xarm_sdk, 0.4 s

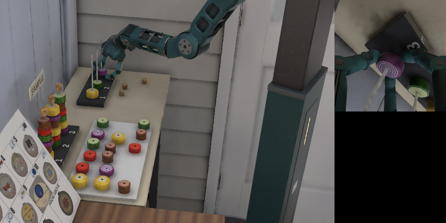R 651 -68 46, 44 12 -89, -66 72 -23, 37, tips 0 -27 153, 23 14 152, -23 14 152. Base. Camera -451 1400 894, 42 -77 -48, -86 -51 6
arm.set_servo_cartesian([651.4, -67.6, 46.3, -165.8, 23.1, -131.6])
arm.set_gripper_position(215)
arm.move_thumb(0.0, -26.7, 152.7)
arm.move_index(23.5, 13.5, 151.7)
arm.move_middle(-23.5, 13.5, 152.5)
base.move(0.0, 0.0, 0.0)

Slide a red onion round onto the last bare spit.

arm.set_servo_cartesian([650.6, -68.1, 44.1, -165.8, 22.8, -131.7])
arm.set_gripper_position(203)
arm.move_thumb(0.0, -25.7, 152.7)
arm.move_index(22.4, 13.5, 151.7)
arm.move_middle(-24.3, 13.4, 152.6)
base.move(0.1, 0.0, 0.0)
